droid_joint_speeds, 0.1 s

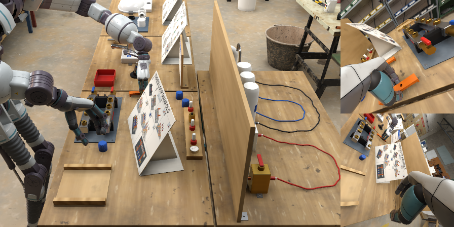R joints 65 110 -64 119 109 -33 -63, 488 -589 335, 37 -30 -88, 58 82 -4, 52, tips 21 22 153, 30 94 155, 6 94 155. L joints 67 54 -79 93 100 -48 -58, 621 219 24, 1 0 -100, -15 99 0, 18, tips 22 -38 153, 29 -77 154, 6 -77 154. Torso joints 544. Base. Camera 732 -1712 1185, 2 83 -56, 100 -2 1

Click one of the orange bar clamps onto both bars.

[0.00, 0.00, 0.00, 0.00, 0.00, 0.00, 0.00, 0.56, 0.000, 0.000, 0.000, 0.000, 0.000, 0.000, 0.000, 0.000, 0.000, 0.09, 0.08, 0.05, 0.15, -0.02, -0.10, 0.13, 0.97, 0.000, 0.000, 0.000, 0.000, 0.000, 0.000, 0.000, 0.000, 0.000, 0.000, 0.000, 0.000, 0.00]
